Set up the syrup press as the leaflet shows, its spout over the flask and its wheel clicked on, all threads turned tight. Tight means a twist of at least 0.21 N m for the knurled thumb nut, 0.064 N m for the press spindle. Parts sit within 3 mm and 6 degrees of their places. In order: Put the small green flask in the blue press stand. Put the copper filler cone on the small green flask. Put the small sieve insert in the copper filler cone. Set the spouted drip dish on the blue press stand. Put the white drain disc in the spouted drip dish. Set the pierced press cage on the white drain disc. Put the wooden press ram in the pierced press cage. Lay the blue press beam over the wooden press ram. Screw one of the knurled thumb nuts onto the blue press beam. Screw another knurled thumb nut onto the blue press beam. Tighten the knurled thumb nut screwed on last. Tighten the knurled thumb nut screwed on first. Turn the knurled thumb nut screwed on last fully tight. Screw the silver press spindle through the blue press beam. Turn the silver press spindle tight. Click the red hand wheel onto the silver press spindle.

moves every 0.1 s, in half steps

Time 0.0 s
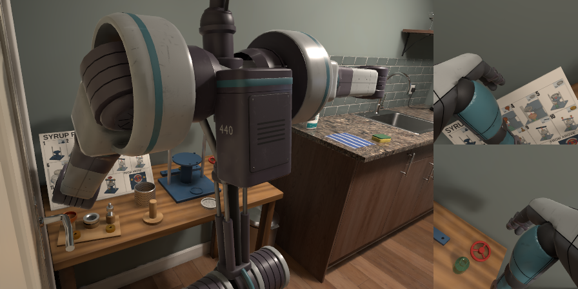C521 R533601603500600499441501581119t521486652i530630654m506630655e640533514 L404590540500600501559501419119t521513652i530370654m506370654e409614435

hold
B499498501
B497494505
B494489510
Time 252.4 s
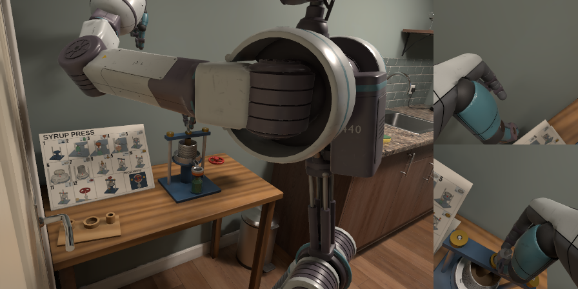C521 R478600559499600500448500585007t521538653i524575655m509555579e599577570 L425518556500600501539501408031t522478653i522406655m508446593e425528436

hold
hold
R502500499500500500500
hold
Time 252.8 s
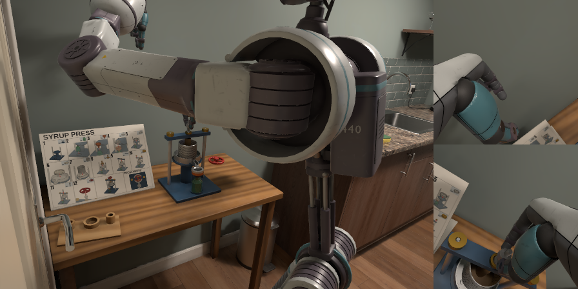C521 R478600559499600500451499587007t521538653i524575655m509555579e598578570 L425518556500600501539501408031t522478653i522406655m508446593e425528436

hold
R499500498
Rt505529489i506468486
Rt502514496i502485495
Rt499500500i500501500
Rt500499500
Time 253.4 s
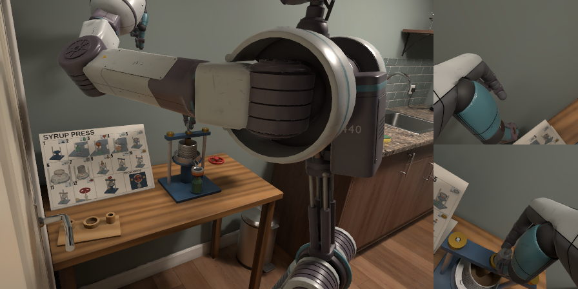C521 R478600559499600500451499587008t521537653i523576655m509555579e598578570 L426518556500600501539501408031t522478653i522406655m508446593e425528436

hold
Rt500499500i500500499
Rt501499500i500501500
Rt500495500i499505500m500500502
Rt501492500i499510499
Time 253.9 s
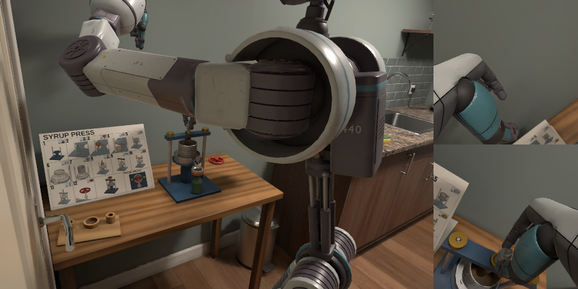C521 R478600558499600500451500587013t521534653i523580656m509555579e598578570 L425518556500600501539501408031t522478653i522406655m508446593e425528436

Rt500494500i499507499m500499508
Rt501498500m500499505
Rt500501500m500500508
Ri500499500m500501505
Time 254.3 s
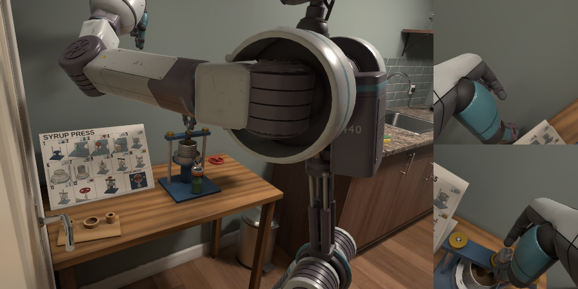C521 R478600558499600500451500587021t521529653i522587655m509554587e598578570 L425518556500600501539501408031t522478653i522406655m508446593e425528436

hold
Rm500500503
hold
hold
R499498498500486500500m500500501
